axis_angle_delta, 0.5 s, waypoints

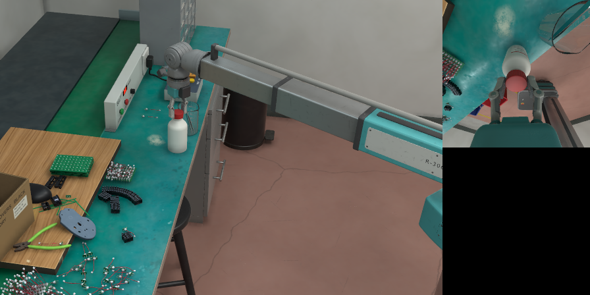R 302 -909 135, 1 0 -100, -100 -6 -1, 35. Camera 1305 529 1156, -53 -65 -55, -79 61 5

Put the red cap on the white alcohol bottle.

position: -0.1 0.1 -0.1; rotation: 0.01 0.00 -1.00 34.7; gripper: 0.0
